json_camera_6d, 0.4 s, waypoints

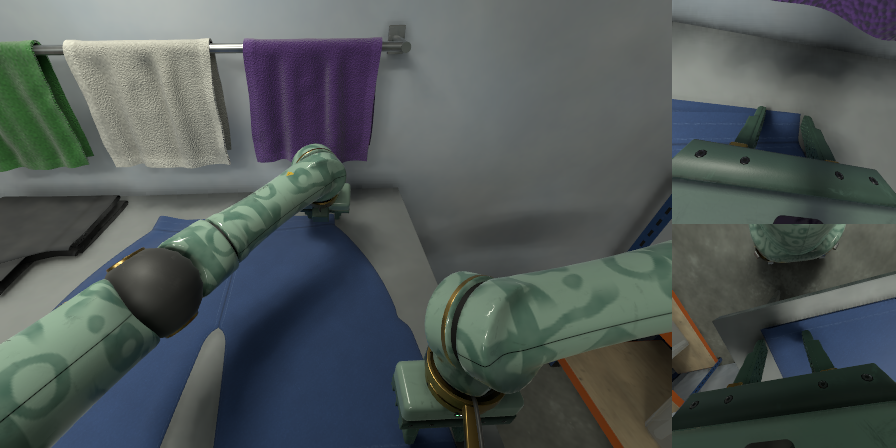R 116 244 375, 0 79 62, -100 3 -4, 50. L -28 -24 713, 0 29 96, 100 3 -1, 50. Base. Head 5 38. Camera 1257, 0 -79 -61
{"right": {"position": [0.116, 0.244, 0.375], "rotation": [0.046, 0.615, -0.787, -0.999, 0.026, -0.039], "gripper": 0.050}, "left": {"position": [-0.028, -0.024, 0.713], "rotation": [0.035, -0.958, 0.285, 0.999, 0.033, -0.014], "gripper": 0.050}, "base": [0.000, 0.000, 0.000], "head": [0.088, 0.662]}

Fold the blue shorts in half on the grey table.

{"right": {"position": [0.113, 0.245, 0.375], "rotation": [0.046, 0.616, -0.787, -0.999, 0.028, -0.036], "gripper": 0.029}, "left": {"position": [-0.032, -0.022, 0.715], "rotation": [0.033, -0.957, 0.288, 0.999, 0.029, -0.019], "gripper": 0.030}, "base": [0.000, 0.000, 0.000], "head": [0.089, 0.663]}
